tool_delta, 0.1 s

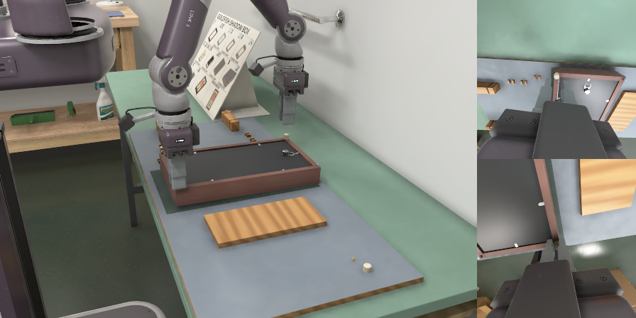R -122 448 825, 0 100 0, 33 0 -94, 12. L 121 412 1088, 0 100 0, 22 0 -98, 22. Base. Camera 524, 0 44 90, 100 0 0

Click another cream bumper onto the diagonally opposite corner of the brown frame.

R500500504500501500488 L500500500 B500500500
